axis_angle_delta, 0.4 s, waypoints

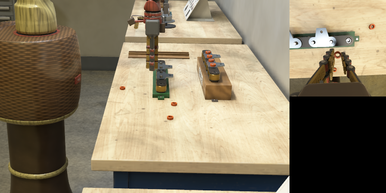R 506 1 110, 0 0 -100, 21 -98 1, 20. Base. Camera 891 -1743 623, -22 92 -34, 97 23 1

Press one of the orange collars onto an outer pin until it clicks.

position: 3.1 2.8 -1.7; rotation: 0.99 -0.11 0.08 0.4; gripper: 0.9
base: 0.0 0.0 0.0
